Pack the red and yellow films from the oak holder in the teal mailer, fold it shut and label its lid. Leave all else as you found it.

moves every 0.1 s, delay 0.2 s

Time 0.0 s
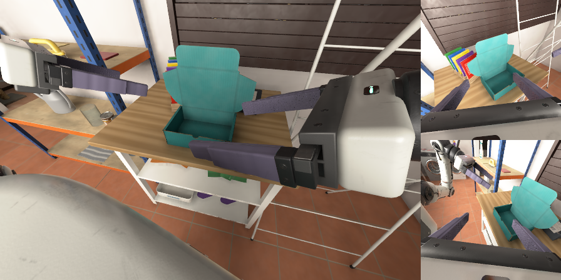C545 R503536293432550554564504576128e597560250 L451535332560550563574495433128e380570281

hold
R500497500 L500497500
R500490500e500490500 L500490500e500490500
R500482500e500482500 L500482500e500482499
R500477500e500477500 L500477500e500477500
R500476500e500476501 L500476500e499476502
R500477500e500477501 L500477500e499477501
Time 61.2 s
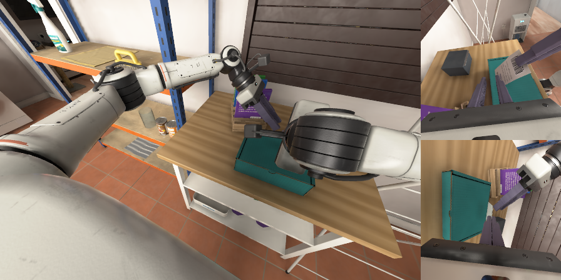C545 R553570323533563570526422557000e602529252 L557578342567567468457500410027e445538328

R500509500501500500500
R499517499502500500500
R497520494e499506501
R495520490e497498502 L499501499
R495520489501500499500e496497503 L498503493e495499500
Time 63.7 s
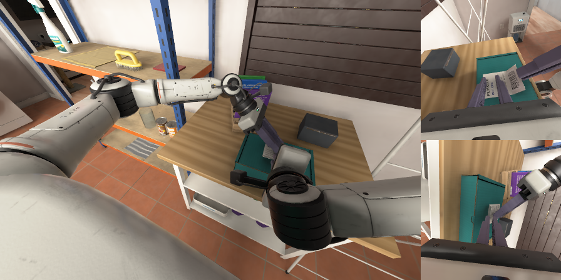C545 R548585313534559573525419553008e596522256 L558591328568567468457500410027e440543328

R505516508
R502514502
R501511501
hold
hold
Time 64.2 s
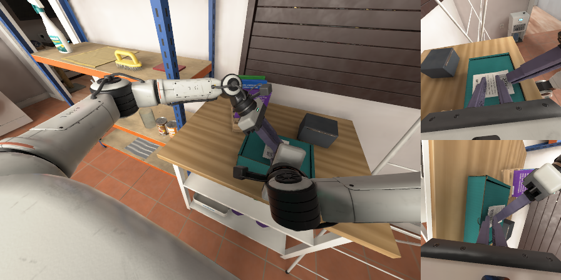C545 R551591317535559573525419553008e597525255 L558591328568567469457500409027e440543328

hold
R501496500 L498496501
R503488499500500500540 L495487502500500501533
R509477497500500500540 L489475503500500500500
R516470494500500500540 L481470504
R523468493500500500540 L472469507
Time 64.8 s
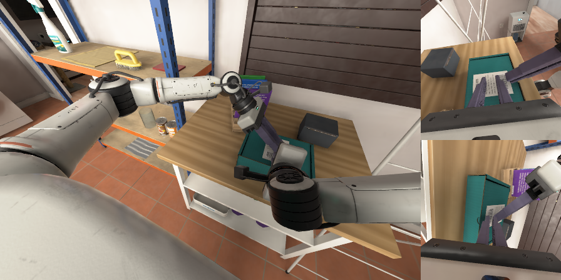C545 R551587317534559573525419553008e599522253 L556587328567567469457500409027e438540328

R528470492500500500522 L468470507
R529472491 L467473506
R526475492 L470476506
R519481494e513489475 L477481505
R513488496 L486487503
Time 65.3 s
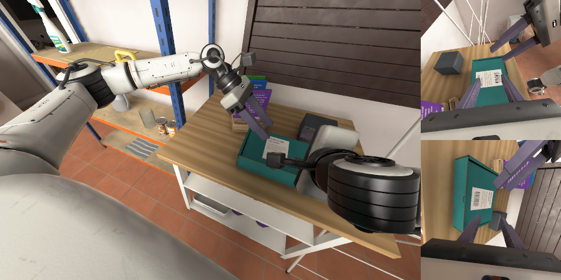C545 R565571312534559573525419553060e611514236 L540571332567567469458500409060e424534326

R506494498 L494494501
R502498500
hold
L500501500
hold
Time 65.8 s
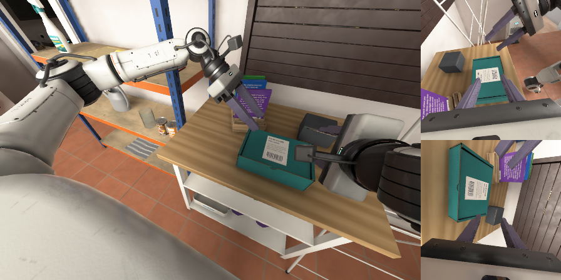C545 R569566311534559573525419553060e613511231 L535567333567567468457500410060e421533325

hold
hold
L500501500
hold
hold
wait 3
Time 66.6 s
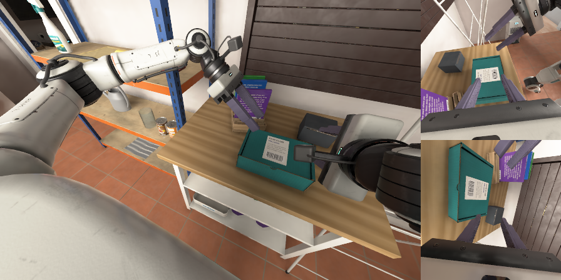C545 R569566311534559573525419553060e613512231 L535567333567567468457500410060e421533325

hold
hold
hold
hold
hold
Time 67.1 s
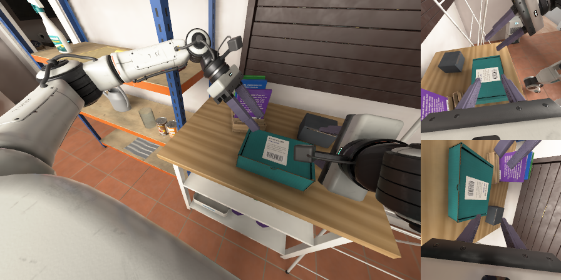C545 R569566311534559573525419553060e613512231 L535567333567567468457500410060e421533325

done
